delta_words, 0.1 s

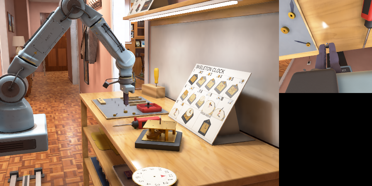R -65 293 1322, 0 100 1, 32 0 -95, 8. Base. Camera 387, 0 19 98, 100 0 0

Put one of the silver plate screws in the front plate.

R right 26 up 5 near 57 tipaway 0 close 8
